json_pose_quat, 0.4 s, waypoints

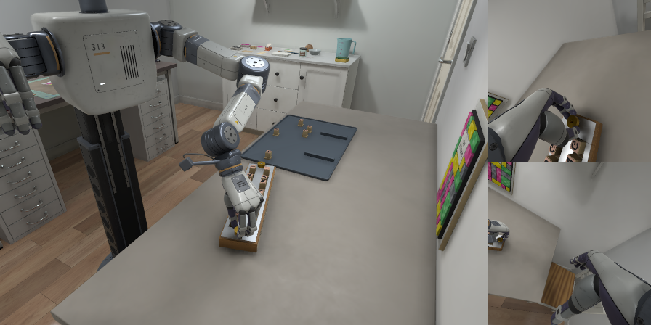R 469 -327 1262, 0 0 -100, 100 0 0, 96, tips 15 -12 123, 21 106 124, 4 106 125, -13 107 122, -28 104 102. L 633 -8 917, 0 0 -100, -98 22 0, 20, tips 16 -28 124, 24 -62 126, 6 -64 126, -10 -43 56, -22 -42 51. Base. Camera 1028 -414 1434, -59 63 -50, 73 69 1
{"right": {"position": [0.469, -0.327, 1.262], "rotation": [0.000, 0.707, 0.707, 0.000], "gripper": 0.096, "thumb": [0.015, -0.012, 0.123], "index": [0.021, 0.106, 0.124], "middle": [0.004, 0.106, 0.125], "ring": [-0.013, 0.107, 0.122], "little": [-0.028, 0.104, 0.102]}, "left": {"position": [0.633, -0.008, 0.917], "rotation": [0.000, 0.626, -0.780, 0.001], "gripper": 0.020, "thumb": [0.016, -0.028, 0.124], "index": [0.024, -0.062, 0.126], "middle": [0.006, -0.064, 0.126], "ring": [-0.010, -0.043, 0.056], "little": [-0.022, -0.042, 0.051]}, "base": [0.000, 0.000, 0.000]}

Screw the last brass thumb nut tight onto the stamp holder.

{"right": {"position": [0.469, -0.328, 1.261]}, "left": {"position": [0.633, -0.008, 0.915], "rotation": [0.000, 0.794, -0.608, 0.000], "gripper": 0.034, "thumb": [0.015, -0.022, 0.124], "index": [0.023, -0.072, 0.125], "middle": [0.006, -0.070, 0.126], "ring": [-0.010, -0.042, 0.059], "little": [-0.022, -0.041, 0.054]}, "base": [0.000, 0.001, 0.001]}
